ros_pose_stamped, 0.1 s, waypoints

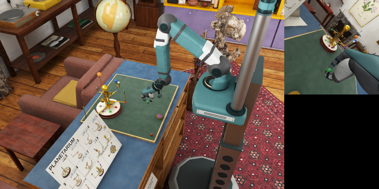R 463 -18 133, 0 -7 -100, 100 2 0, 5, tips 15 34 124, 15 63 126, 7 45 62. Base. Camera 12 1090 1241, 30 -69 -66, -93 -37 -4
pose: {position: {x: 0.4635, y: -0.0175, z: 0.1334}, orientation: {x: 0.699, y: 0.714, z: -0.024, w: 0.026}}
gripper: {position: 0.0055}
thumb: {thumb_x: 0.0152, thumb_y: 0.0336, thumb_z: 0.1243}
index: {index_x: 0.0154, index_y: 0.0630, index_z: 0.1256}
middle: {middle_x: 0.0069, middle_y: 0.0451, middle_z: 0.0624}
base: {forward: 0.0000, left: 0.0000, turn_left: 0.000}

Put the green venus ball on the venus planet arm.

pose: {position: {x: 0.5020, y: 0.0007, z: 0.1667}, orientation: {x: 0.702, y: 0.712, z: -0.023, w: 0.025}}
gripper: {position: 0.0000}
thumb: {thumb_x: 0.0161, thumb_y: 0.0408, thumb_z: 0.1223}
index: {index_x: 0.0165, index_y: 0.0554, index_z: 0.1237}
middle: {middle_x: 0.0069, middle_y: 0.0452, middle_z: 0.0623}
